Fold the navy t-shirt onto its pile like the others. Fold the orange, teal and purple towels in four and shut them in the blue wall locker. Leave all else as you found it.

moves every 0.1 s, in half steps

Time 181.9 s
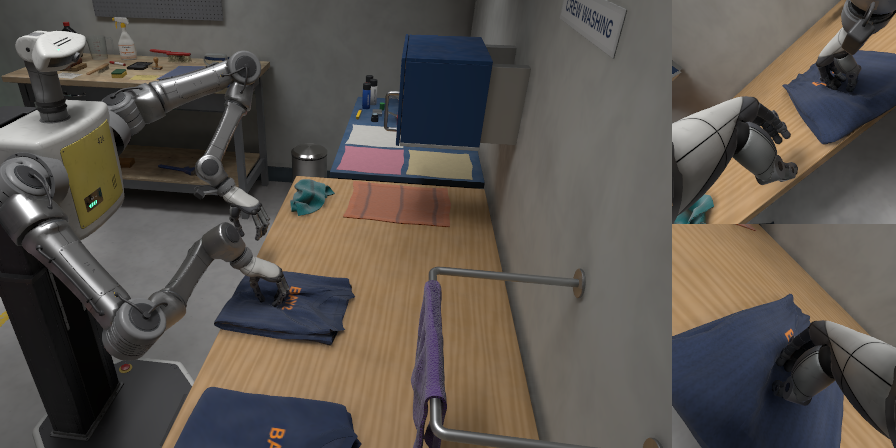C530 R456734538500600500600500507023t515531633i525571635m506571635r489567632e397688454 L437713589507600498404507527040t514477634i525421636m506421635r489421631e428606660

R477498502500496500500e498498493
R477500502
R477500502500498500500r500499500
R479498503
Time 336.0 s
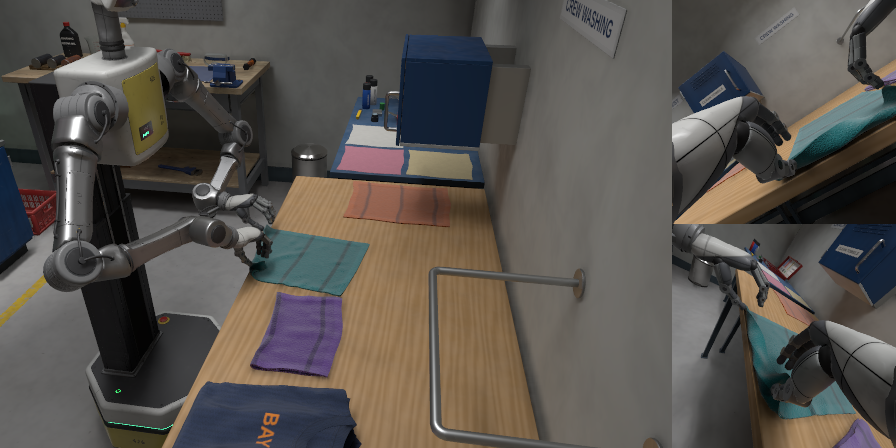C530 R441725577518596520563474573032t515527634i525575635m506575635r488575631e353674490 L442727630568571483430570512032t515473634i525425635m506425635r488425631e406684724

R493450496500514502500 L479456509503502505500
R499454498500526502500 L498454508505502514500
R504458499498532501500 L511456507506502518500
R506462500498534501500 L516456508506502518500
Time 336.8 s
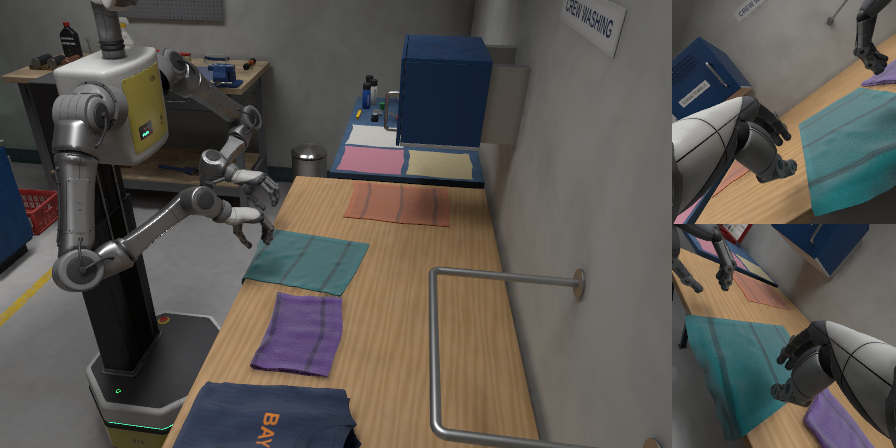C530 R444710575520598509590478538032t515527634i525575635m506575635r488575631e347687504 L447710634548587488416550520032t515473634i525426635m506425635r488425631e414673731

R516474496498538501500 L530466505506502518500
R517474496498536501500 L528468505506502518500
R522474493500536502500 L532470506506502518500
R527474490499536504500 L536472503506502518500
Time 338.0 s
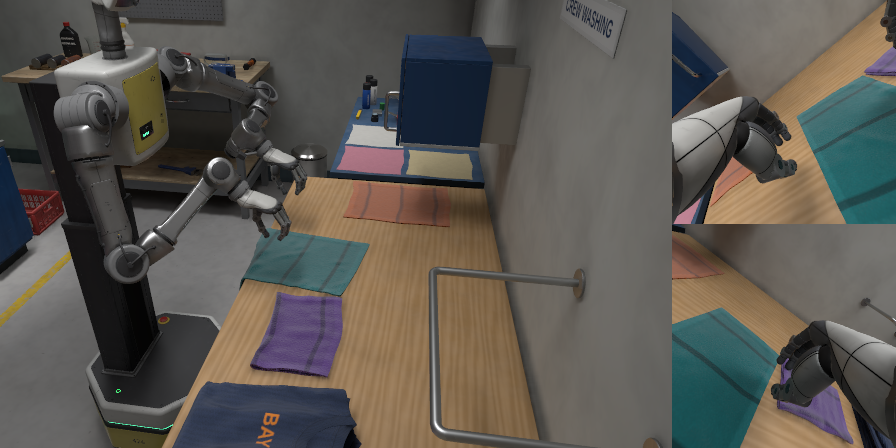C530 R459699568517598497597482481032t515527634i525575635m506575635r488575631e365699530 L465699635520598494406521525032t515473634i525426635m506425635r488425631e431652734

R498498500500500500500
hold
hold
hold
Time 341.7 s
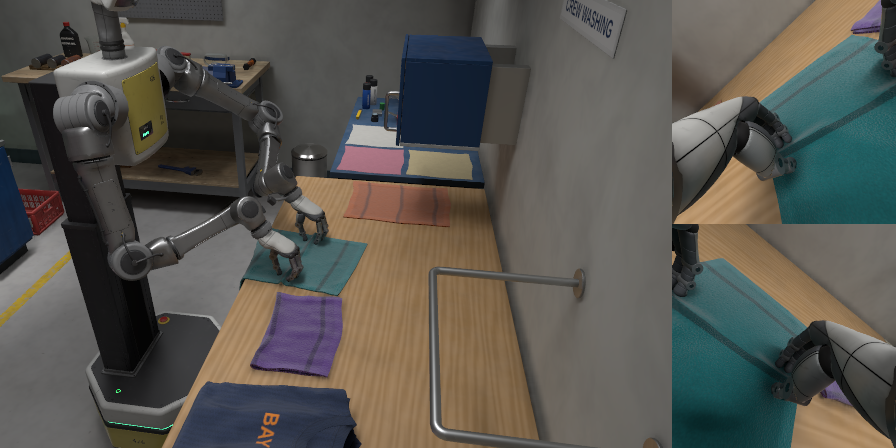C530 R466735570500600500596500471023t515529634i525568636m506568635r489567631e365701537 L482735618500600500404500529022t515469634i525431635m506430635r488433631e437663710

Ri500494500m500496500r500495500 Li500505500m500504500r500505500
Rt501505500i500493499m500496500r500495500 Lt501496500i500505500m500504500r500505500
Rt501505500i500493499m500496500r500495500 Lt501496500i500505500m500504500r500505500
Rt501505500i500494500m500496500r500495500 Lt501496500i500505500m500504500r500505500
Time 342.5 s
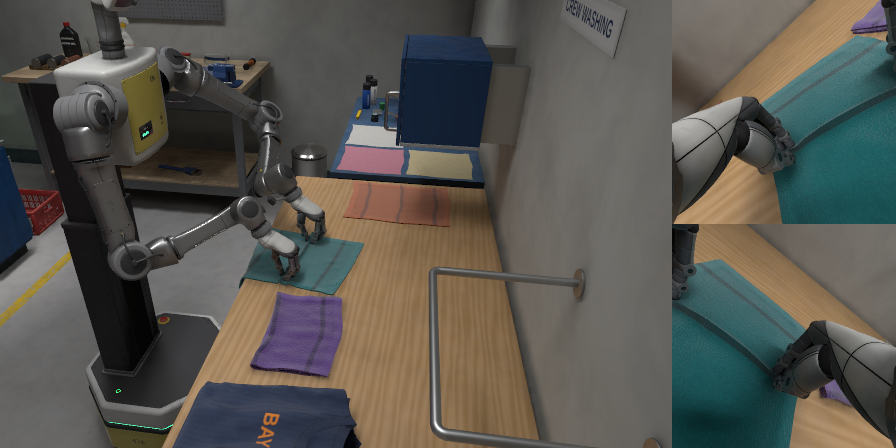C530 R466735570500600500596500471003t516537635i525555636m506558635r489554632e365701537 L482735618500600500404500529005t516462635i525442636m506440635r488446632e437663710

Rt501508500m500495500 Lt501494500i500506499m500505500
Rt501503499m500495500 Lt501493499i500507498m500505500
Rt501505499i499497499m500497500 Lt501497499i500503499m500505500
R498506500t502519494i497490496m500495497 Lm500506499
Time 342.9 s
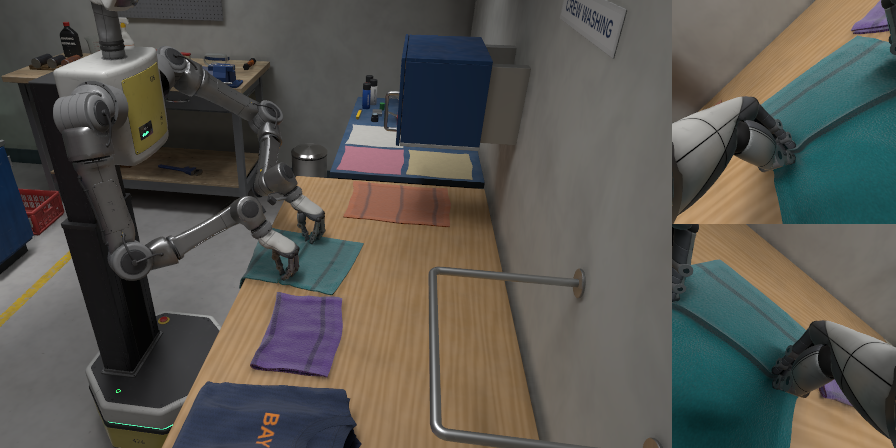C530 R466735570500600500596500471001t516537635i526553636m506555636r489552632e365701537 L482735618500600500404500529002t516462635i526444636m507443636r488448632e437663710

Rt504531488i495484493m499492495 Lt501489497i498505498m500503498
Rt505540482i493480490m499490494 Lt503476492i497511496m499505497
Rt505539482i494479490 Lt505465485i495517492m499509495
Rt505538482 Lt505462482i495520490m499510494
Rt505538482 Lt505464483i493519491
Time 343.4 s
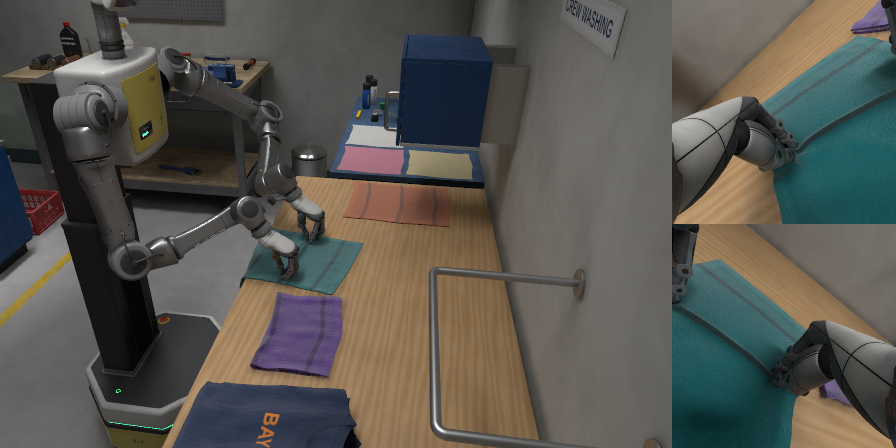C530 R466735570500600500596500471000t517539635i525553635m506554635r489552632e365701537 L482735618500600500404500529000t517459635i529447635m506443636r488448632e437663710

Rt505538482 Lt505464483i491516493
Rt505538482 Lt504466483i493519491
Rt505538482 Lt504465483m500511495
Rt505538482 L498504500t504465483
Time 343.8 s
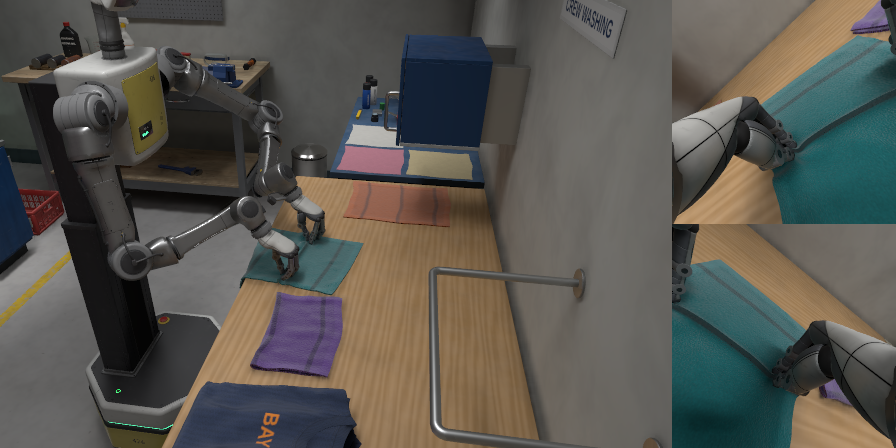C530 R466735570500600500596500471000t517539635i525553635m506554635r489552632e365701537 L482735618500600500404500529000t517457635i528445636m506443635r488448632e437663710

Rt505538482 Lt504465483
Rt505538482 Lt504465483
Rt505538482 Lt504465483
Rt505538482 Lt504465483
Rt505538482 Lt504465483
Rt505538482 Lt504465483
Rt505538482 Lt504465483
Rt505538482 Lt504465483
Rt505538482 Lt504465483
Rt505538482 Lt504465483
Rt505538482 Lt504465483
Rt505538482 Lt504465483
Rt505538482 Lt504465483
Rt505538482 Lt504465483
Rt505538482 Lt504465483
Rt505538482 Lt504465483
R498504500t505538482 L498502500t504465483
R498502500t505538482 L498500500t504465483
R498500500t505538482 L498498500t504465483
R498498500t505538482 L498496500t504465483i492520491
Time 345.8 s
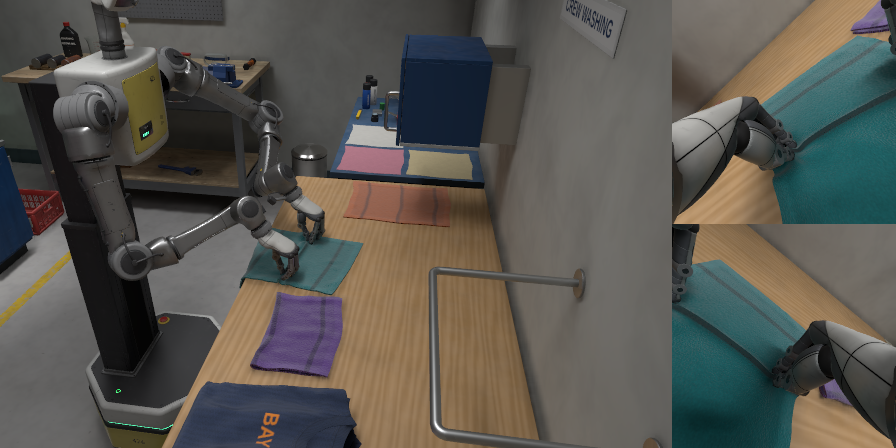C530 R466735570500600500596500471000t517539635i525553635m506554635r489552632e365702537 L482735618500600500404500529000t517457635i528445636m508443636r488448632e438663710

R498494500t505538482 L498492500t504465483
R498490500t505538482 L498488500t504465483
R498486500t505538482 L498486501t505464482i492521490m498512494
R498486500t505538482 L498486501t505464482
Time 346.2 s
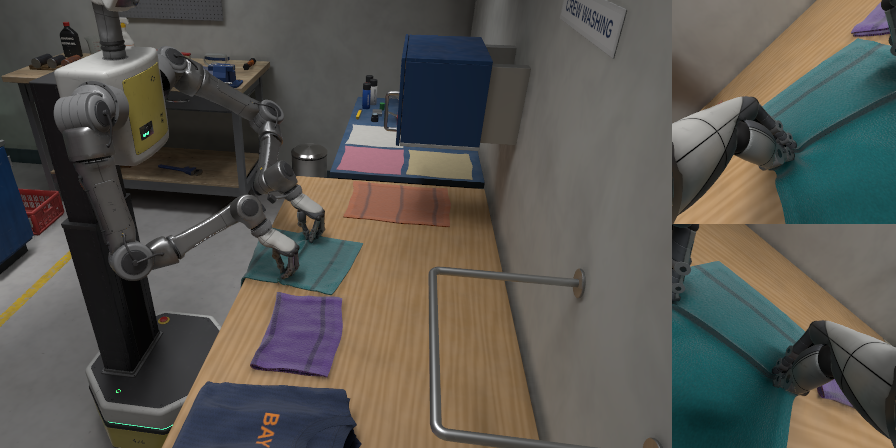C530 R466733570500600500596500471000t517540635i525553635m506554635r489552632e365701537 L482733618500600500404500529000t517457635i527445636m507443636r488448632e438662711

R498480500499500498500t505538482 L498482500500500498500t505464482
R500470498499498496500t505538482 L498472500499498496500t505464482e507486504
R502462499499498496500t505538482 L498462501499498496500t505464482
R504454499499498496500t505538482 L497454503499498496500t505464482
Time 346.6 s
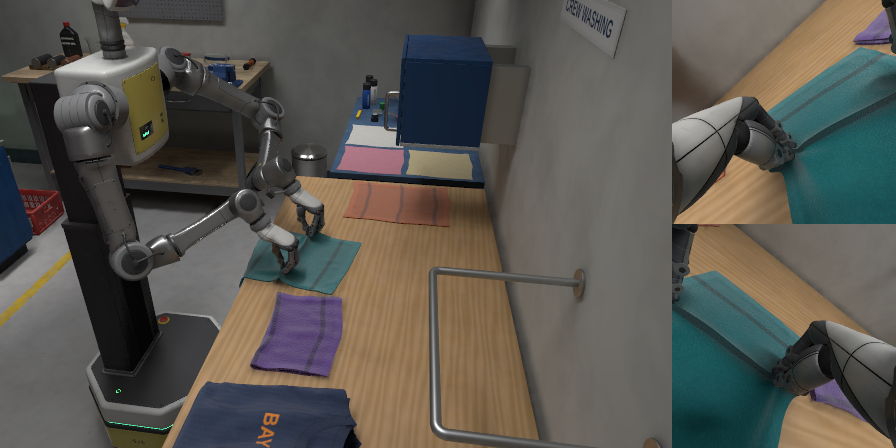C530 R466728570502600499596498472000t517540635i525553635m506554635r489552632e366701536 L482728618502600499404502528000t517457635i527445636m506443636r488448632e439660712

R507450498499498496500t505538482e521492489 L498450501499498496500t505464482
R509448498499498496500t505538482 L500448502499498496500t505464482
R509450498497498495500t505538482 L500448502500496494500t505464482
R511448499498496493500t505538482 L500448502498496493500t505464482e509480506
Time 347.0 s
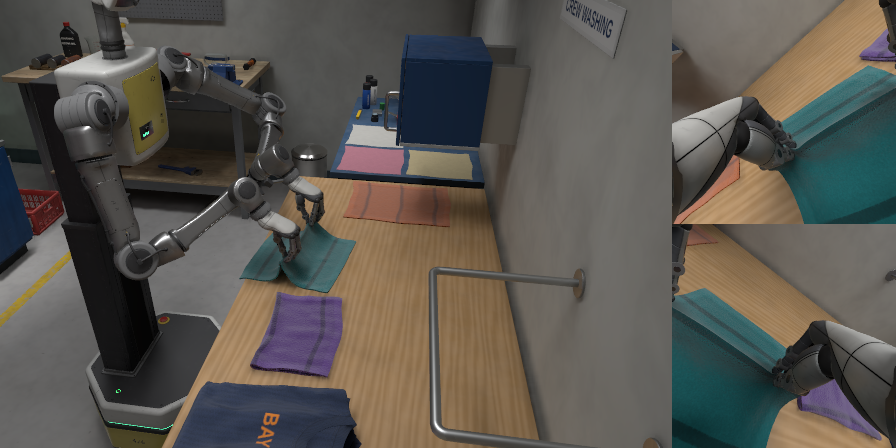C530 R469717569506600498596494473000t517540635i525553635m506554635r489552632e370699535 L482717619506600499404506526000t517457635i527445636m506443636r488448632e440656714

R515446500498496491500t505537482 L501446502498496491500t505464482e509480506
R516444500497496489500t505537482 L508444502497496489500t505464482e509482504
R523442500497496487500t505537482 L514442501497496487500t505464482e509482504
R527442499497496487500t505537482 L518440502497496487500t505464482e510480502
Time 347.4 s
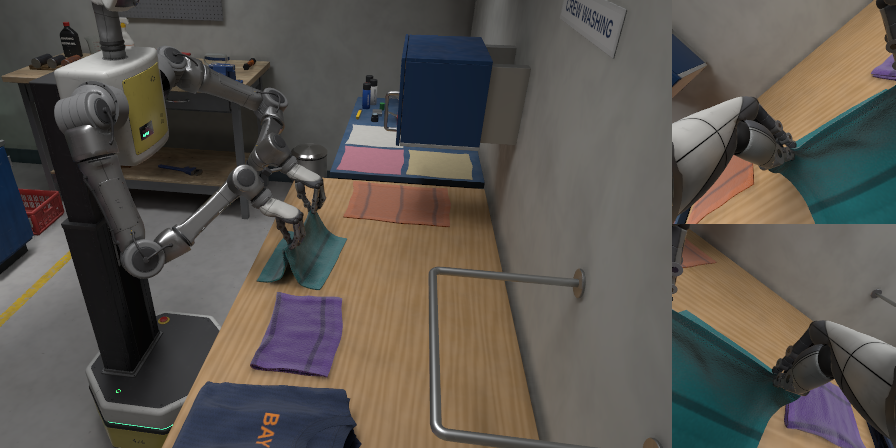C530 R473705569514599496596486476000t517540635i525553635m506554635r489552632e375697533 L485705619514599496404514523000t517457635i527445636m506443636r488448632e442652715

R531442500498494485500t505537482 L522442501497496487500t505464482e511480499
R533446498498494485500t505537482 L527448501497496487500t505464482e511482499
R536452497497496487500t505537482 L531454500498496485500t505464482
R538462497497496487500t505537482 L533462500498494485500t505464482
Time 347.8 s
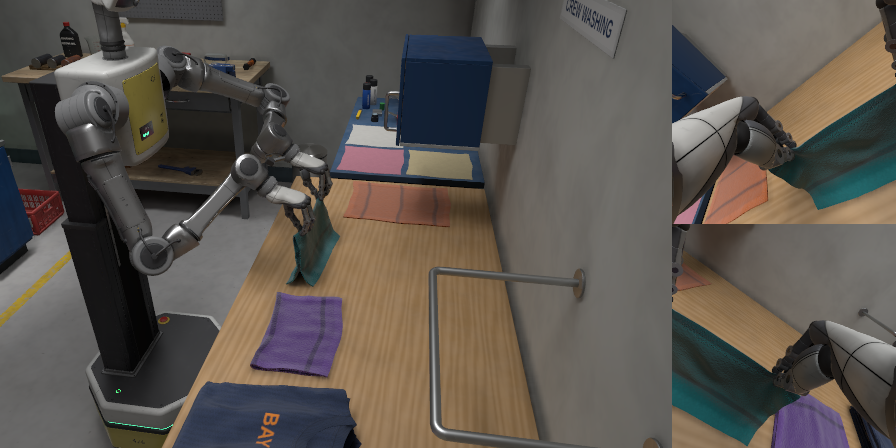C530 R481694569524597495595476480000t517540635i525553635m506554635r489552632e382694532 L491694619524597495405524520000t517457635i527445636m506443636r488448632e444648716

R544468499498496485500t505537482 L535468501497494487500t505464482
R548472498498496485500t505537482 L541472500497496487500t505464482
R554476497498496485500t505537482e531480493 L548476500498496485500t505464482e508490492
R561480497498496485500t505537482e531480493 L554480499498496485500t505464482e509490488
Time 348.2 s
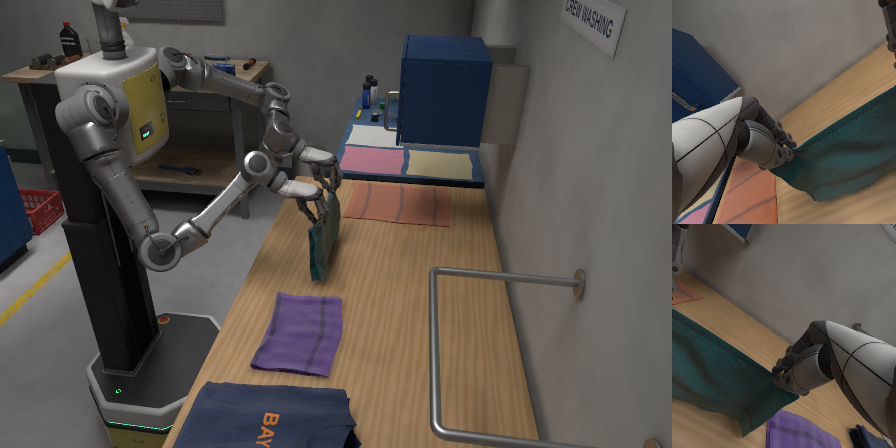C530 R492688568533594494593466484000t517540635i525553635m506554635r489552632e388691531 L501688619533594494407534516000t517457635i527445636m506443636r488448632e445647714

R561484497498496485500t505537482e529482499 L556484498498498485500t505464482e507494487
R557488496497498487500t505537482e529484501 L552488497497498487500t505464482
R546492497499498489500t505537482 L542492498499498489500t505464482
R530494497500498492500t505537482 L527494499500498494500t505464482
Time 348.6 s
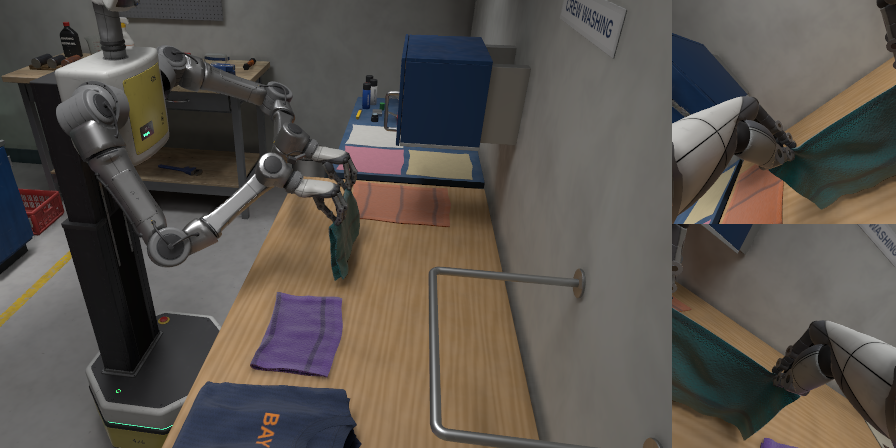C530 R505686567541591493590458486000t517540635i525553636m506554635r489552632e394687531 L513686619542591494410542514000t517457635i527445636m506443636r488448632e447646712

R515496500t505537482 L513496499499498496500t505464482
Rt505537482 Lt505464482
R498498500t505537482 L498498501t505464482
Rt505537482 Lt505464482
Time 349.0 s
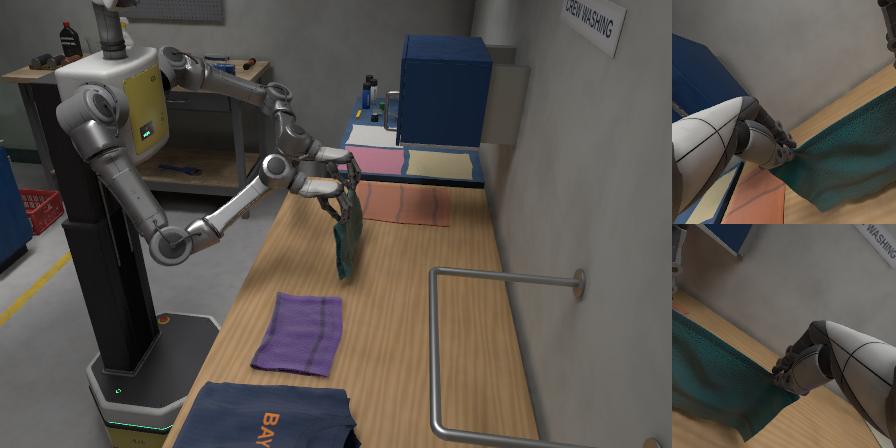C530 R507685567543590494589456487000t517540635i525553636m506554635r489552632e395687531 L515685619543590494411544513000t517457635i527445636m506443636r488448632e447646711

Rt505537482 Lt505464482
Rt505537482 Lt505464482
Rt505537482 Lt505464482
Rt505537482 Lt505464482
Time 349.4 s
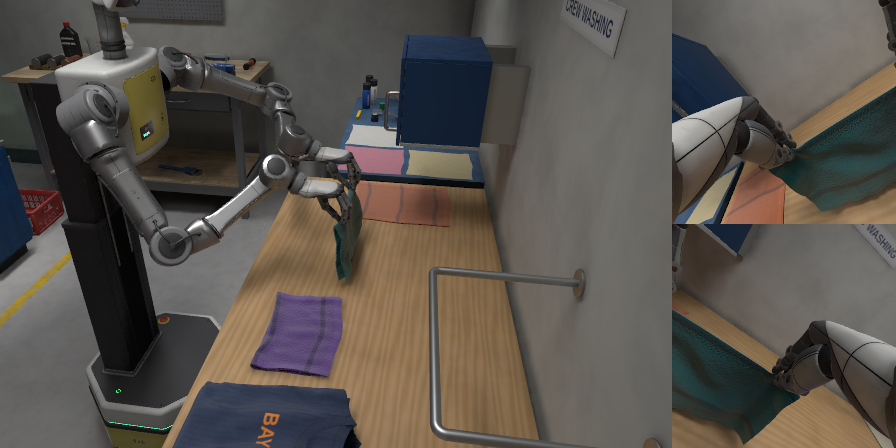C530 R508685567543590494589456487000t517540635i525553636m506554635r489552632e395687531 L515685619543590494411544513000t517457635i527445636m506443636r488448632e447646711

Rt505537482 Lt505464482
Rt505537482 Lt505464482
Rt505537482 Lt505464482
Rt505537482 Lt505464482
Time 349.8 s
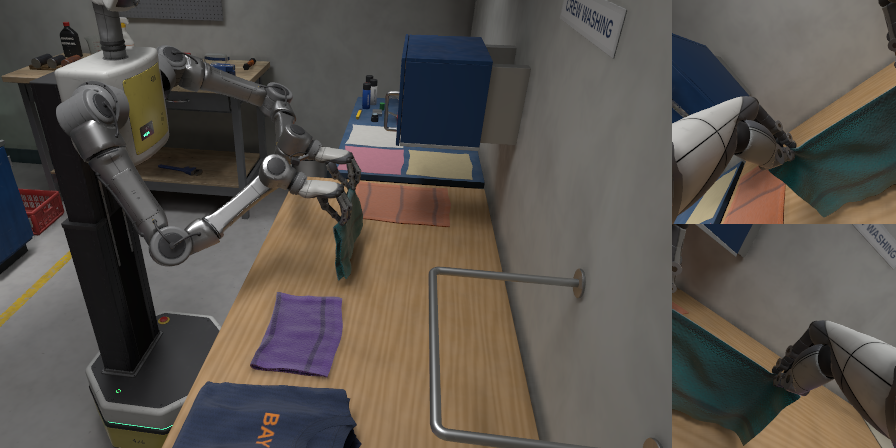C530 R507685567543590493589456487000t517540635i525553636m506554635r489552632e395687531 L515685619543590494411544513000t517457635i527445636m506443636r488448632e447646711

Rt505537482 Lt505464482
Rt505537482 Lt505464482
Rt505537482 Lt505464482
Rt505537482 Lt505464482
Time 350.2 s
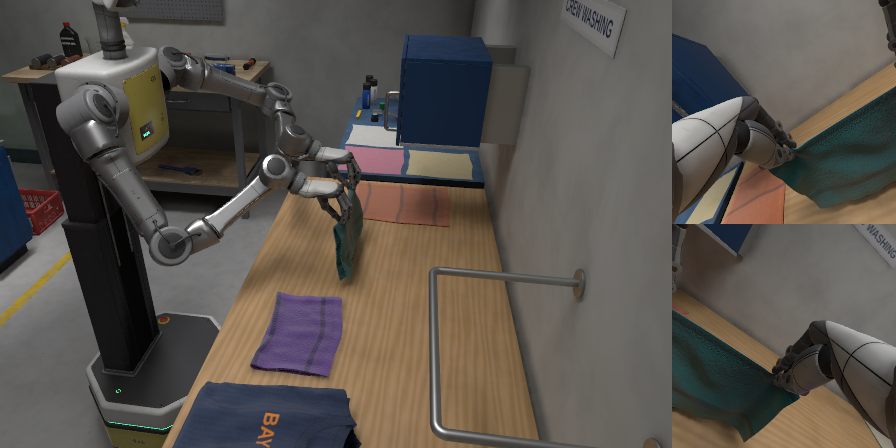C530 R508685567543590493589456487000t517540635i525553636m506554635r489552632e395687531 L515685619543590494411544513000t517457635i527445636m506443636r488448632e447646711

Rt505537482 Lt505464482
Rt505537482 Lt505464482
Rt505537482 Lt505464482
Rt505537482 Lt505464482
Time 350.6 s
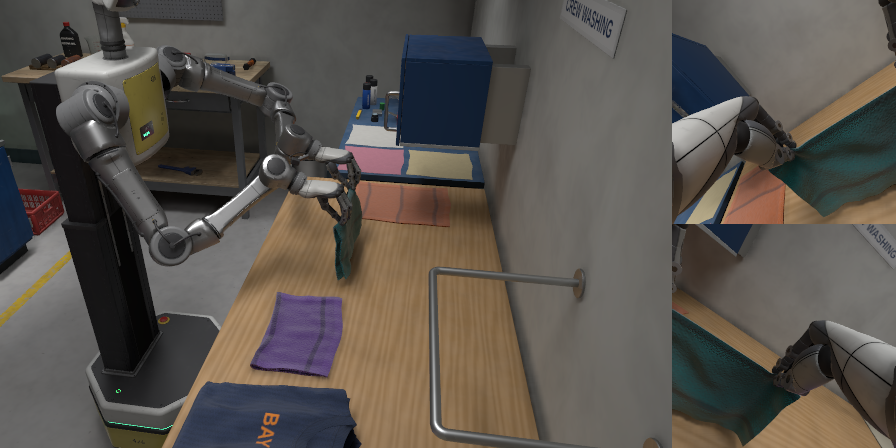C530 R508685567543590493589456487000t517540635i525553636m506554635r489552632e395687531 L515685619543590494411544513000t517457635i527445636m506443636r488448632e447646711

Rt505537482 Lt505464482
R500500498t505537482 L502500500t505464482
R505504497t505537482 L506504500t505464482
R511512497499500498500t505537482 L511512499500500498500t505464482
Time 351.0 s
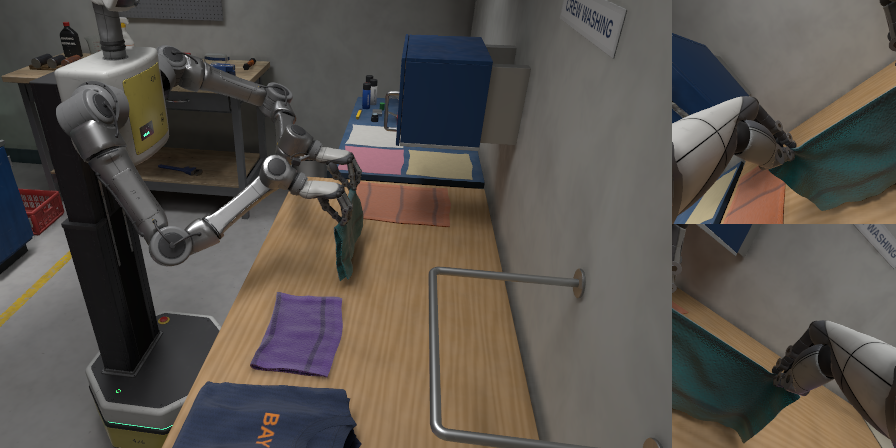C530 R508686567543590493589456487000t517540635i526554636m506554635r489552632e395687531 L516686618543590494411544513000t517457635i527445636m506443636r488448632e447646711

R517520498499500496500t505537482 L515520498t505464482
R508526500499500496500t505537482 L508526500499500496500t505464482
R491528502499500496500t505537482 L493530502t505464482
R472530503500500494500t505537482 L472530503499500496500t505464482e486522505
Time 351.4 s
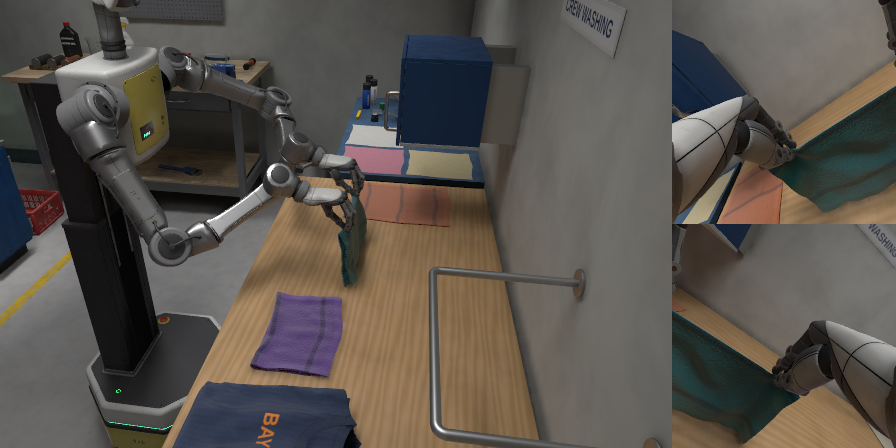C530 R510692567545589493588454487000t517540635i526554636m506554635r489552632e393689532 L518692618545589494412546513000t517457635i527445636m506443636r488448632e445650710

R458530504t505537482 L459528506498500493500t505464482e484524508
R453528505500500494500t505537482 L453528507498500493500t505464482e481528512
R455528505500500492500t505537482 L455528507500500492500t505464482
R457528506498500491500t505537482 L459528506500500492500t505464482
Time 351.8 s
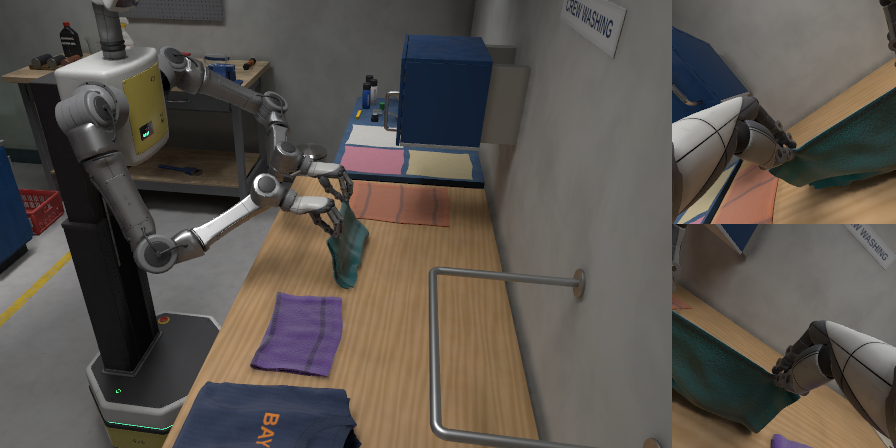C530 R501698568550586493585450487000t517540635i526554636m506554636r489552632e382694533 L509698620550586493414550512000t517457635i527444636m506443636r488448632e441656712

R457526506498500491500t505537482 L457526506499500489500t505464482
R457526506499500489500t505537482 L455524505499500489500t505464482
R457524508499500487500t505537482e448516501 L455524507499500489500t505464482e478524507
R457526508499500489500t505537482e448514501 L457526508499500489500t505464482e480522507
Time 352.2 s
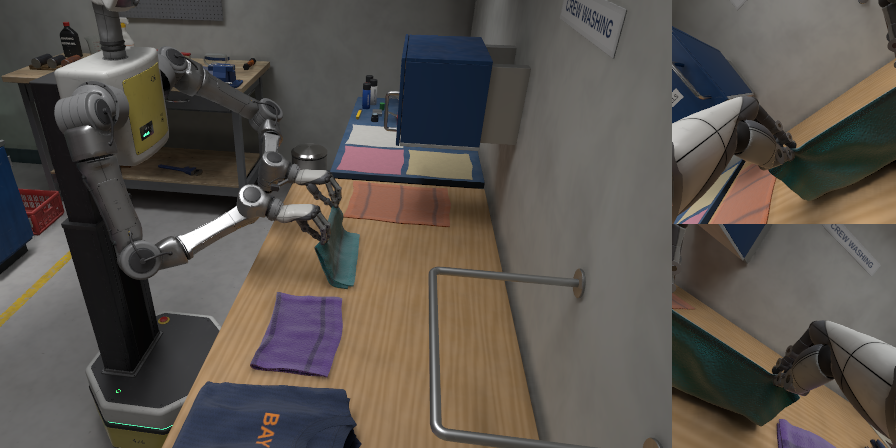C530 R493704569556582491581443488000t517540635i526554636m506555636r489552632e370699534 L500703621556582492418557512000t517457635i527444636m506443636r488448632e436663714

R458526504499500489500t505537482 L459528506499500489500t505464482
R460528504499500489500t505537482 L460530504499500489500t505464482
R460530504499500487500t505537482 L460530504499500487500t505464482
R462532505497500487500t505537482 L461530507499500487500t505464483
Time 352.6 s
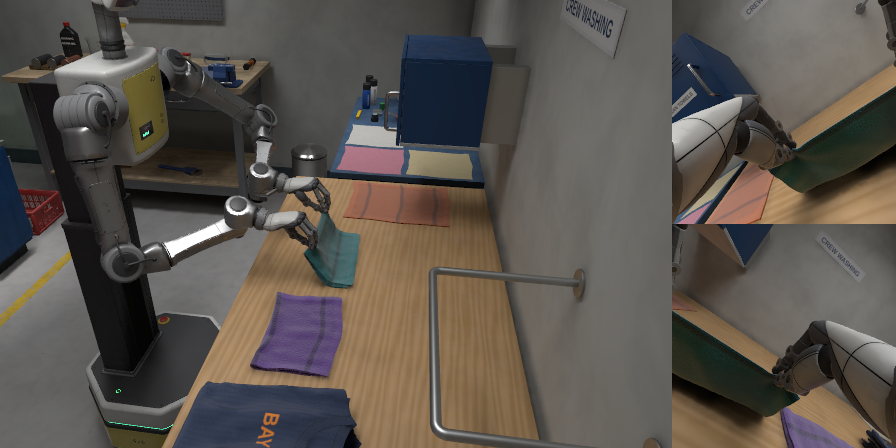C530 R485710571563577490576436488000t517540635i526554636m506555636r489552632e358702536 L492710622563577491424564511000t517457635i527444636m506443636r488448632e430669715

R462532505497500487500t505537482 L461530507497500487500t505464483e479524501
R462532505499500487500t505537482 L461532507497500489500t505464483
R462534503499500487500t505537482 L464532505499500489500t505465482
R464532505499500487500t505537482 L462534505499500487500t505465482
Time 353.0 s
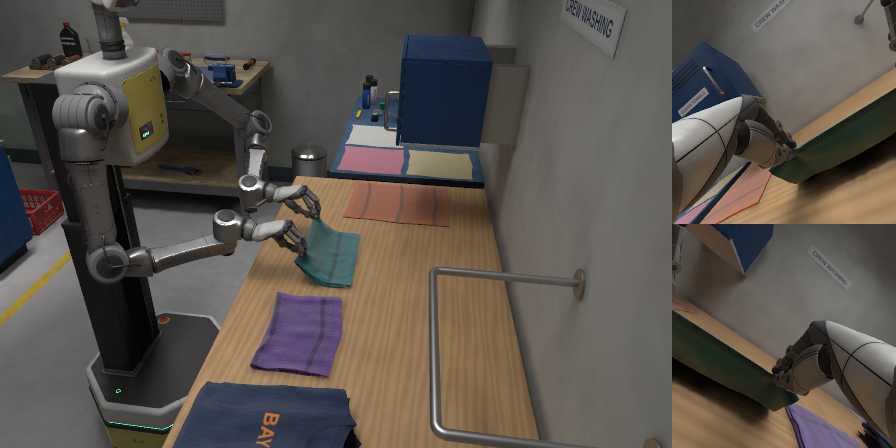C530 R477717572570571489570429489000t517541635i526554636m506555636r489552632e347705539 L484716623569571490429570510000t517456635i527444636m506443636r488448632e425675715

R464532505499498487500t505537482 L462532505497500487500t505465482
R462532505497498487500t505537482 L462532505499500487500t505465483
R462534503497500487500t505537482 L462532505499500487500t505465483e480520491
R462534503499500487500t505537482 L464534505497500487500t505465483e482520489
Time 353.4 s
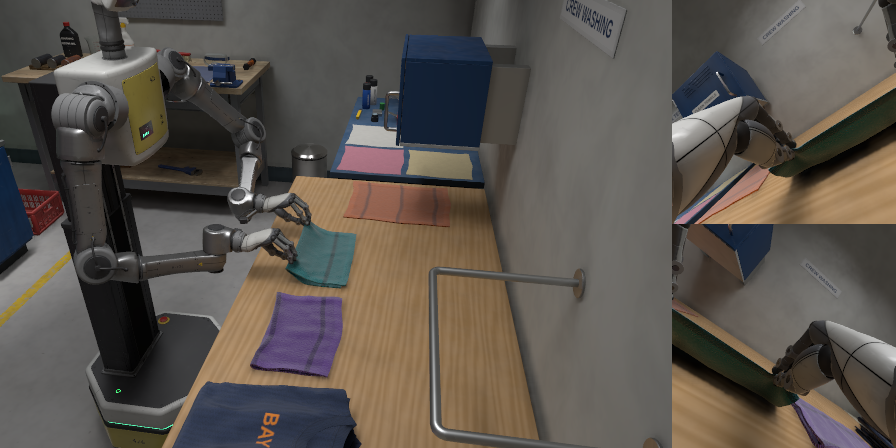C530 R469723573576564488563423491000t517541635i526554636m506555636r489552632e340704537 L477723624576564489437577509000t517456635i527444636m506443636r488448632e420680714

R464534505499498487500t505536482 L466534506497500487500t505465483
R468534504499500489500t505536483 L468534504499500489500t505465483
R474530504500500492500t505536483 L474530504500500492500t505465483
R481524501500500494500t505536483 L481524503500500494500t505465482
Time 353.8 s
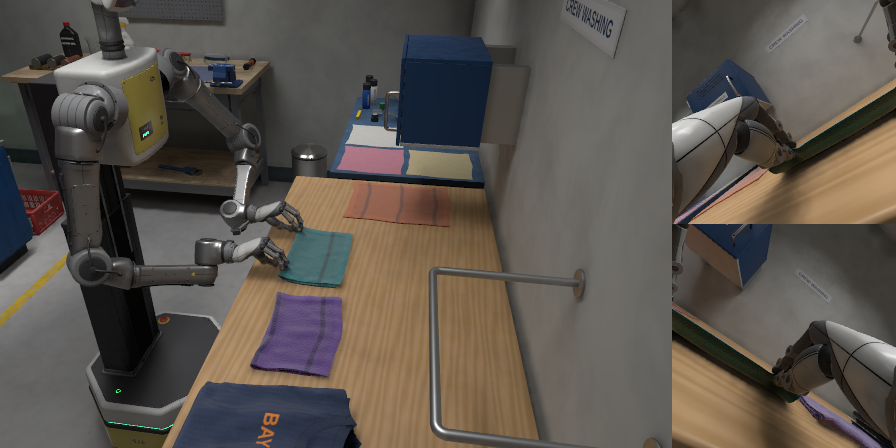C530 R463731574581557488557418491000t517541635i526554636m506555636r489552632e338703533 L470730625581557488443582508000t517456635i527443636m506443636r488448632e415685712

R489516501t505536483 L487516503t505465482
R496508501t505536483 L494508500t504465483
R498502501500500500500t505536483 L498502501t504465483
Rt505536483 Lt504465483
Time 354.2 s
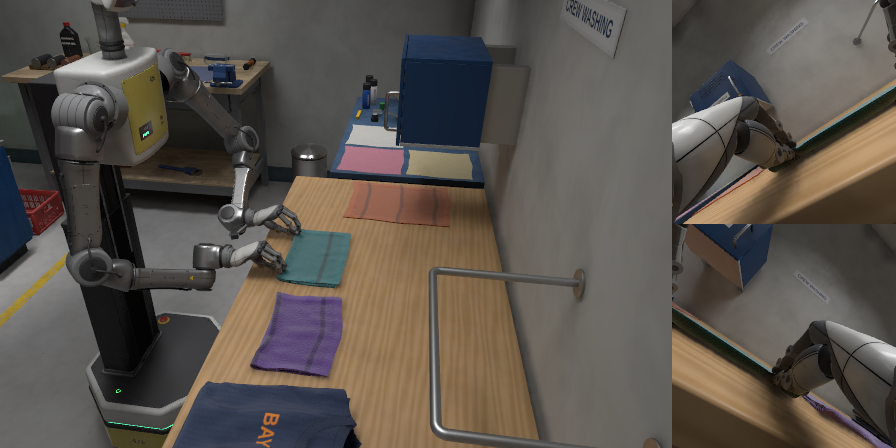C530 R462733574582556488555417492000t517541635i526554636m506555636r489552632e339703533 L469733626582556488445583508000t517456635i527443636m506443636r488448632e413686711

R498498500t505536483 Lt504465482
Rt505536483 Lt504465483
R498496500t504531486i495483492m500493495r500503500 Lt503470486i494518492m500509495r500498500
Rt501511494i498500498m500506498r500508500 L498496500t500491495i497501499m500496498r500492500
R498496500t498490499i500517500m500514499r500519500 Lt498512499i498486500m500485500r500482500
R498496500t497483500i500520499m500518500r500519500 L498494500t497520500i498481499m500481500r500480500
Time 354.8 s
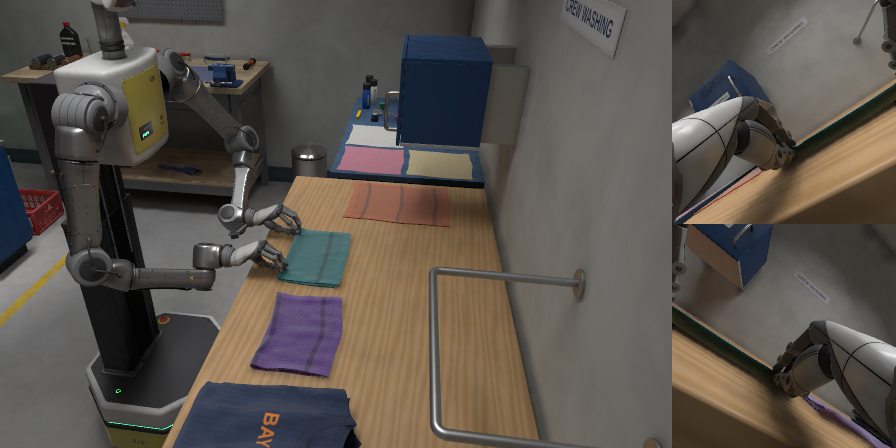C530 R462733574582556488555417492002t517542633i525560636m506561634r488560632e339703533 L469733625582556488444583508002t517457633i526439637m506438635r488440632e413686711

R498494500t497479501i499520499m500516501 Lt496522500i498481499m500485500r500487500
Rt498489501i499510500r500509500 L500494502t498512500i499490499r500491500
R498496500i500502500 Lt499505500i500498499
L498496500
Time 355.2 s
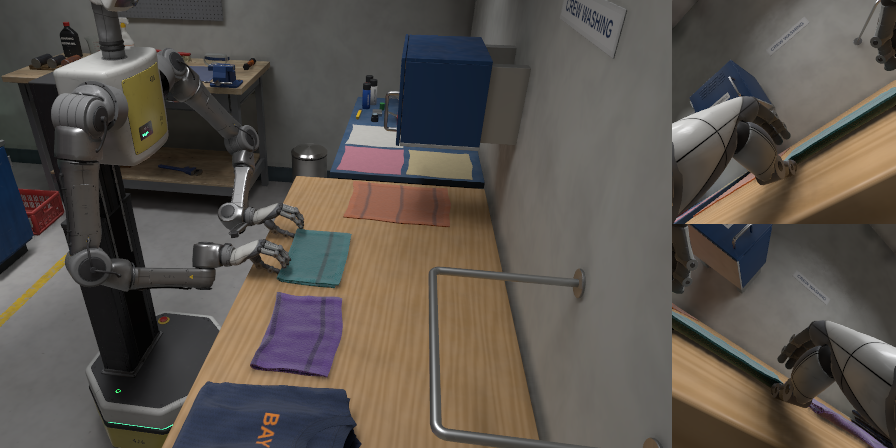C530 R462732574582556488555417492034t515527634i524578635m506577635r488576632e338703532 L469732626582556488444583508035t515474633i524423635m506423635r488424632e414686711

R498496500 L498496500i500501500
Rt499496500 L498496500m500501500
R498496501
hold
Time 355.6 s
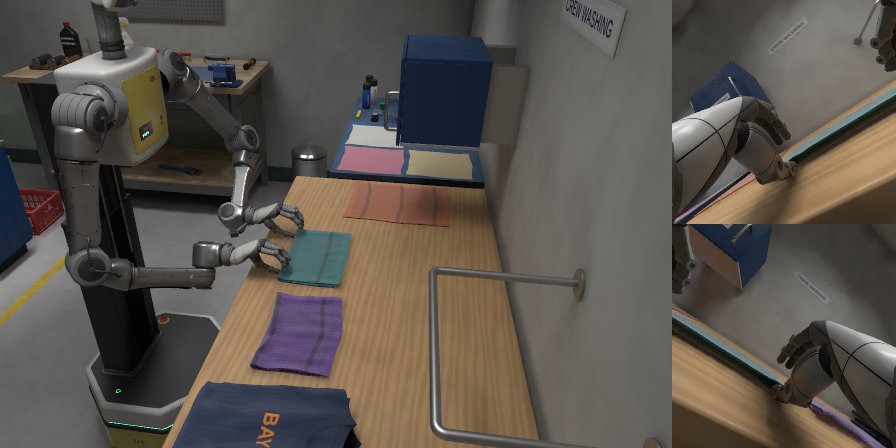C530 R461731574582556488555417492036t514525634i525577635m506577635r488577632e338703532 L469731626582556488444583508036t514476634i524423635m506423635r488423632e414686711

hold
L498496501
R491494502 L489494501t500499500
R481490503 L481490503t500499500
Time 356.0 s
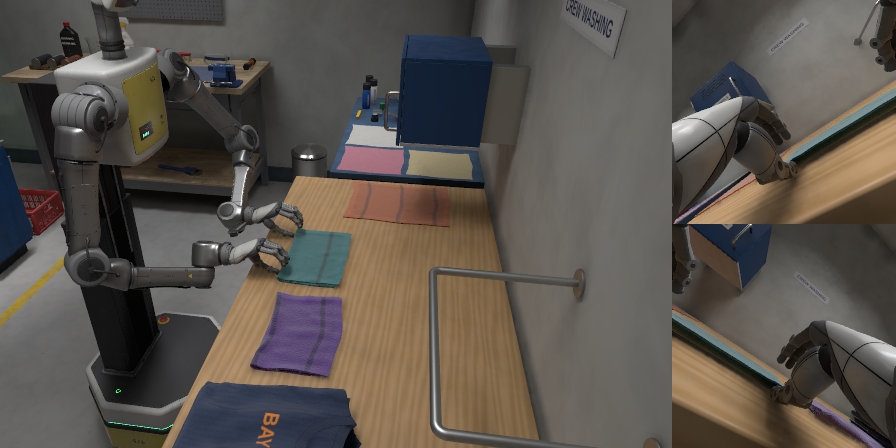C530 R460731574582556488556417492038t514523634i525577635m506577635r488577632e337703533 L468731626582556488444583508036t514476634i524423635m506424635r488423632e413686712

R470480503t500501500 L470480503e498496510
R468470504500500502500 L468470504501500502500e500492515
R483462502502500515500t500502500 L485462502502500515500e507484522
R502456499505502528500 L502456500503500528500e516476527
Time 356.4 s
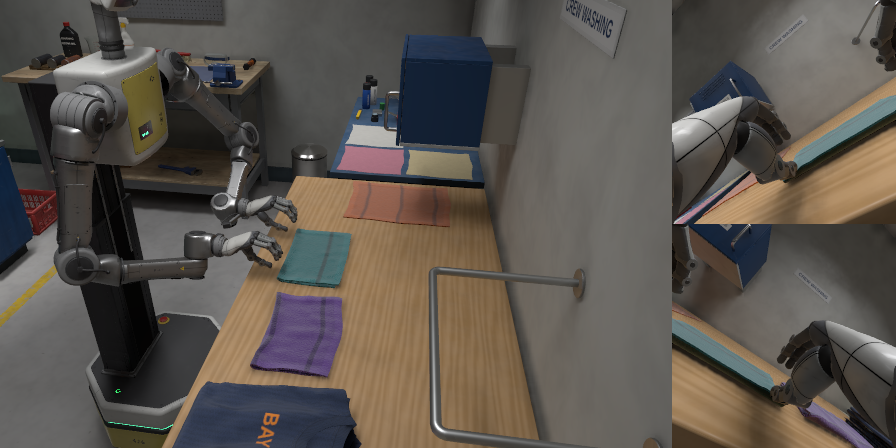C530 R456725574577563488562422491036t514524634i525577635m506577635r488577632e330702534 L463724626577563488438578509036t514475634i524424635m506424635r488423632e413684715

R515450498504502532500e480514565 L515450498504500534500e523470522
R520448495504500532500e508514551 L521452497506500534500e527470517
R526450496506500534500 L526452496506500534500e530468512
R530456497506500534500 L528456495506500534500e533466506
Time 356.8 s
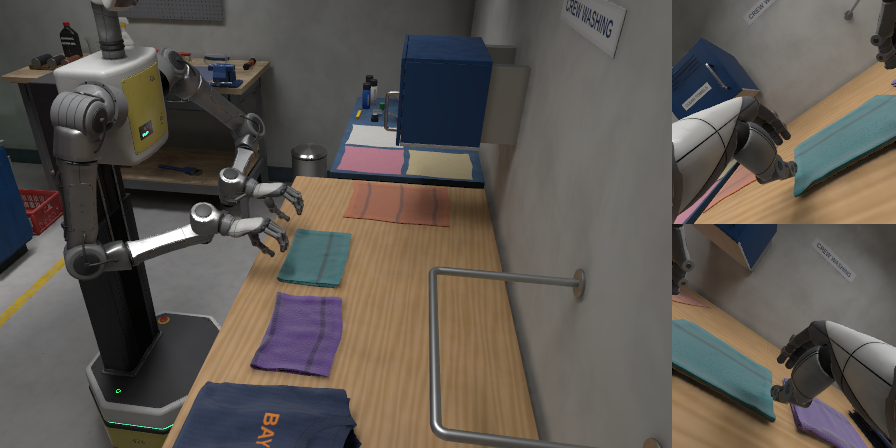C530 R460715574559580492579440487036t514525634i525577635m506577635r488577632e331705543 L468715626558581491420559512036t514475634i524424635m506424635r488423632e419677720

R536460497504500534500 L536456495504500532500e541462502
R540460496503500536500 L541460494504500532500e544460499
R542464498504500534500 L543464494505500530500e543460494
R539470500503500528500 L540468496504500526500e539462493
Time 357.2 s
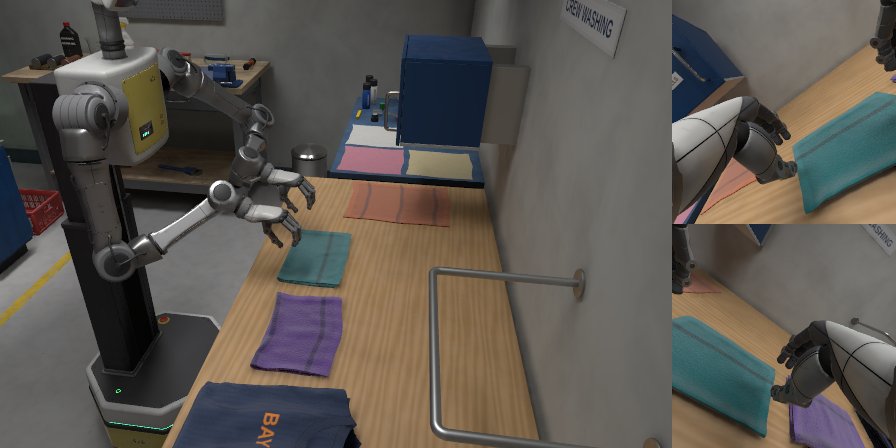C530 R469708573538592495591462486036t514525634i525577635m506577635r488577632e352704541 L476708625538592494409538514036t514475634i524424635m506424635r488423632e428669720

R530476497501500519500 L528478497503500519500
R517484498501500511500 L515484498501500511500
R506492500501500504500 L504490499501500504500
hold
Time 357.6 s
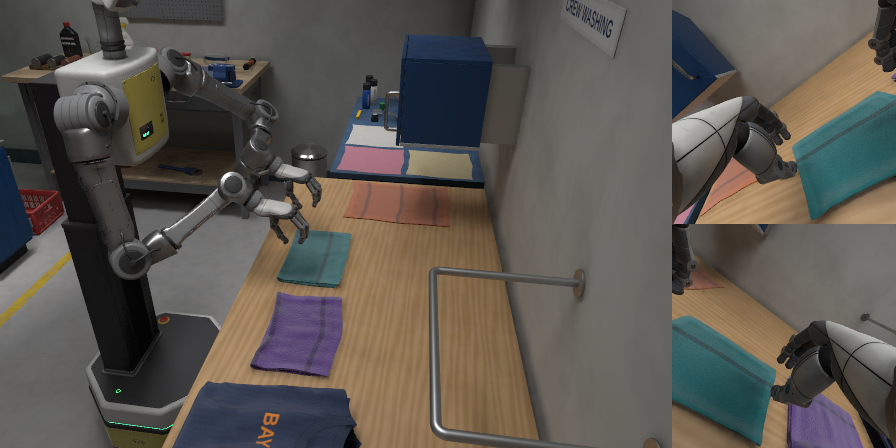C530 R472706573531595496594469486036t514525634i525577635m506577635r488577632e362703541 L479706624530595495406530514036t514475634i524424635m506424635r488423632e432665719

L498498500
hold
R498498500
hold
B501502500
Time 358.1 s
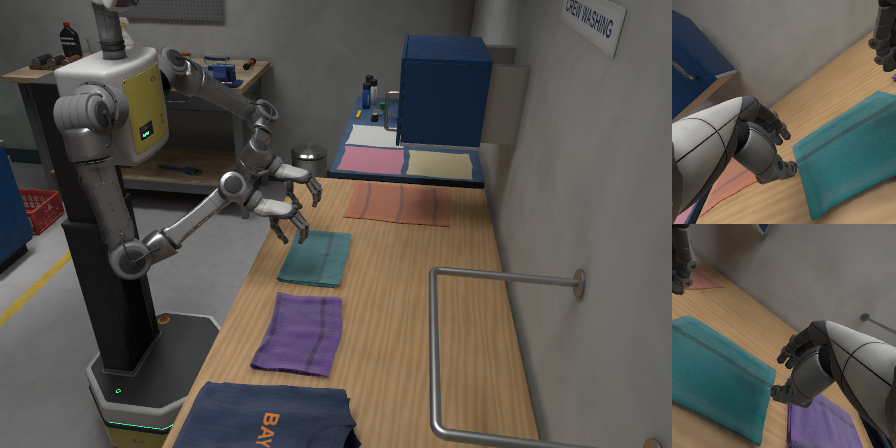C530 R472706573531595495594469486036t514525634i525577635m506577635r488577632e362703541 L479706624530595495406531514036t514475634i524424635m506424635r488423632e432665719

B503510500
B507520500
B511531500
B514541500
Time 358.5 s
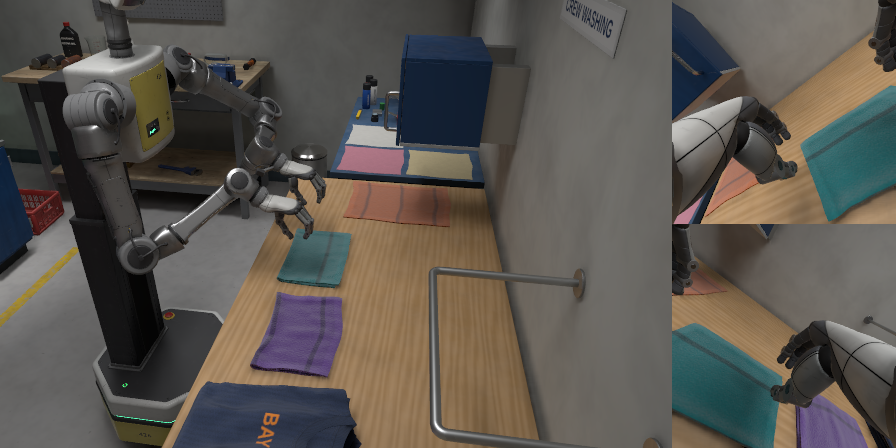C530 R476706582531595496594469486036t514525634i525577635m506577635r488577632e366703548 L484706633531595496406531514036t514475634i524424635m506424635r488423632e436665726

B517550500
B519556500
L498498501 B521560500
B521562500
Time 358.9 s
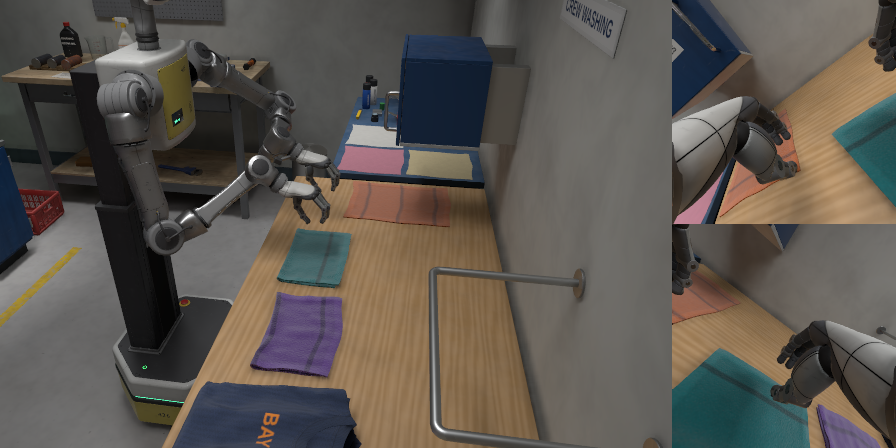C530 R489706605531595496594469486036t514525634i525577635m506577635r488577632e377703570 L496706657530595495406531514036t514475634i524424635m506424635r488423632e447665748

B521563500
B521562500
B520558500
B518553500
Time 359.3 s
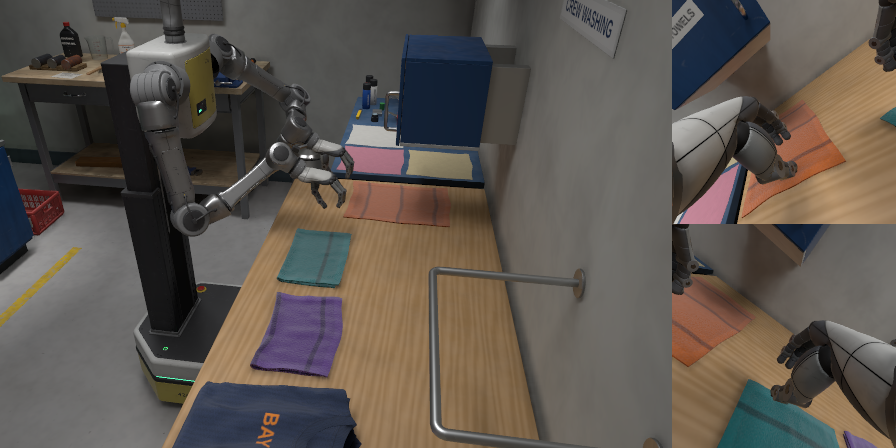C530 R501706630531595495594469486036t514525634i525577635m506577635r488577632e390703595 L509706682530595495406531514036t514475634i524424635m506424635r488423632e460665773

B516546500
B513538500
B509528500
B506517500
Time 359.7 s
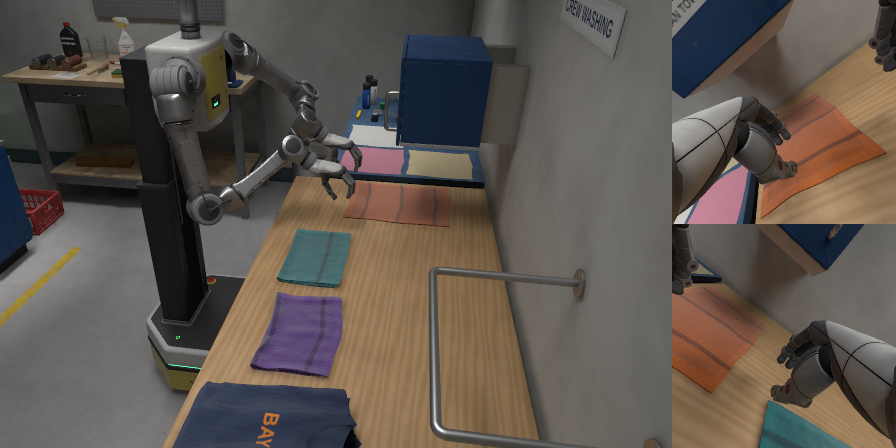C530 R508706644531595495594469486036t514525634i525577635m506577635r488577632e398703610 L516706696530595495406531514036t514475634i524424635m506424635r488423632e468665788

R495498495 B502507500
hold
hold
hold
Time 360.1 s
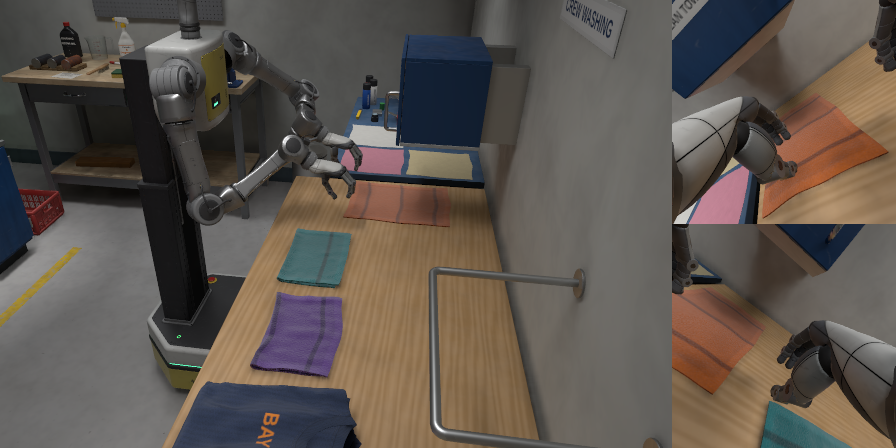C530 R508706644531595496594469486036t514525634i525577635m506577635r488577632e399703612 L515705695530595495406531514036t514475634i524424635m506424635r488423632e469665790

hold
hold
hold
hold
